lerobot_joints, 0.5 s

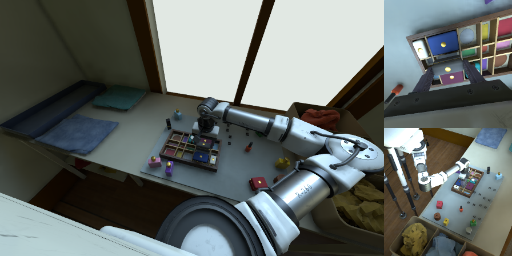R joints 55 98 -92 127 -84 83 -107, 619 61 101, -1 1 -100, 2 100 1, 71. Torso joints 611. Base. Camera 247 21 622, 65 18 -74, 26 -97 0
{"j1.pos": 54.6, "j2.pos": 98.2, "j3.pos": -91.9, "j4.pos": 127.0, "j5.pos": -84.2, "j6.pos": 83.3, "j7.pos": -107.2, "grip.pos": 64, "t1.pos": 610.9, "forward.pos": 0.0, "left.pos": 0.0, "turn_left.pos": 0.0}

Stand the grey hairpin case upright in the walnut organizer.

{"j1.pos": 54.3, "j2.pos": 96.9, "j3.pos": -94.6, "j4.pos": 127.1, "j5.pos": -86.8, "j6.pos": 81.9, "j7.pos": -106.8, "grip.pos": 55, "t1.pos": 610.9, "forward.pos": 0.0, "left.pos": 0.0, "turn_left.pos": 0.0}
